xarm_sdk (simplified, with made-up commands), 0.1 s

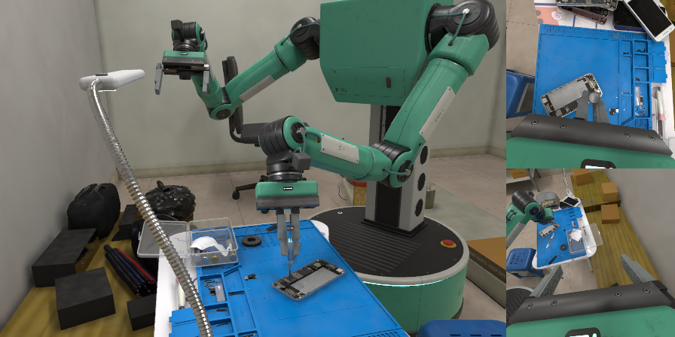R 594 -278 329, 54 50 -68, 73 -68 8, 110. L 708 176 73, 32 33 -89, 74 -67 2, 9. Camera 1198 578 410, -68 -68 -28, -70 71 -3
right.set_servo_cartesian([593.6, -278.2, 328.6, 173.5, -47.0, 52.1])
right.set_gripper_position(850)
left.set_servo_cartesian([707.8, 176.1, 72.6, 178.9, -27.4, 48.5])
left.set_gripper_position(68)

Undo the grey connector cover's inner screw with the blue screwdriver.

right.set_servo_cartesian([593.7, -278.0, 328.5, 173.4, -47.0, 52.2])
left.set_servo_cartesian([708.6, 175.5, 70.7, 179.2, -27.0, 58.9])
left.set_gripper_position(4)
